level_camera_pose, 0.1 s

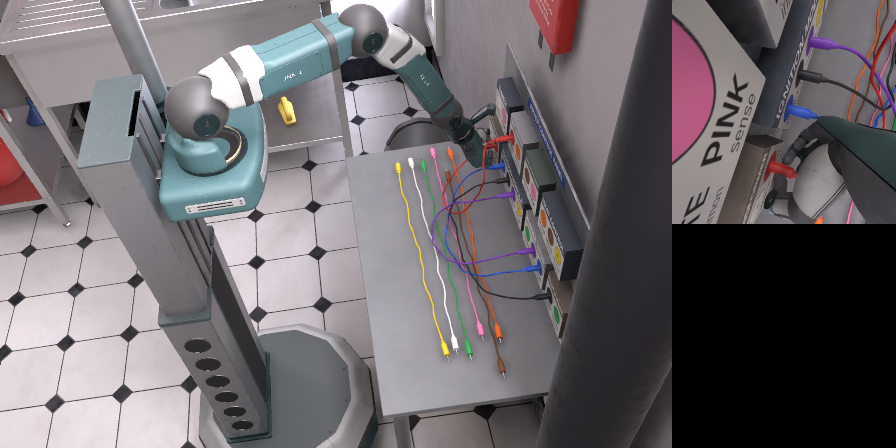R 237 1250 1263, 47 51 72, 6 80 -60, 8, tips 17 30 106, 18 63 108, 7 44 65. Camera 1359, -10 76 64, 99 13 0
R559813566547551572506580440008t500500500i500500500m500500500

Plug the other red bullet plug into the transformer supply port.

R553810562547552572506579439010t500499501i499502499m500500506
